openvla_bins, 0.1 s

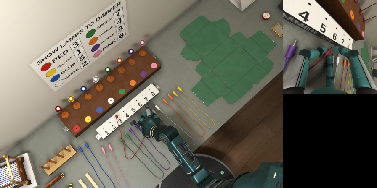R 30 90 1449, -13 -53 84, 80 -56 -23, 19, tips 0 -18 152, 16 9 153, -16 9 153. Base. Camera 2211, 0 -30 -96

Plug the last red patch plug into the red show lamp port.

128 128 128 128 128 128 33 128 128 128 127 128 128 129 128 128 128 128 128
